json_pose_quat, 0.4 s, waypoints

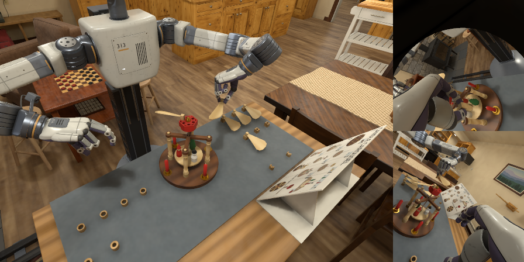R 517 -305 292, 19 36 -91, 43 81 41, 70, tips 15 4 124, 24 89 125, 7 89 126, -10 40 66, -21 39 60. L 553 137 288, 8 -18 -98, 81 58 -4, 0, tips 15 -36 124, 16 -58 125, 7 -45 63, -10 -43 56, -22 -42 51. Base. Camera 1019 -356 746, -57 46 -68, 61 79 2
{"right": {"position": [0.517, -0.305, 0.292], "rotation": [0.052, 0.236, 0.949, 0.201], "gripper": 0.070, "thumb": [0.015, 0.004, 0.124], "index": [0.024, 0.089, 0.125], "middle": [0.007, 0.089, 0.126], "ring": [-0.010, 0.040, 0.066], "little": [-0.021, 0.039, 0.060]}, "left": {"position": [0.553, 0.137, 0.288], "rotation": [0.077, 0.453, 0.886, -0.062], "gripper": 0.000, "thumb": [0.015, -0.036, 0.124], "index": [0.016, -0.058, 0.125], "middle": [0.007, -0.045, 0.063], "ring": [-0.010, -0.043, 0.056], "little": [-0.022, -0.042, 0.051]}, "base": [0.000, 0.000, 0.000]}

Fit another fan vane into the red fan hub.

{"right": {"index": [0.024, 0.090, 0.125]}, "left": {"position": [0.545, 0.056, 0.330], "rotation": [0.074, 0.581, 0.807, -0.075], "thumb": [0.016, -0.047, 0.121], "index": [0.018, -0.047, 0.121], "ring": [-0.011, -0.043, 0.056]}}
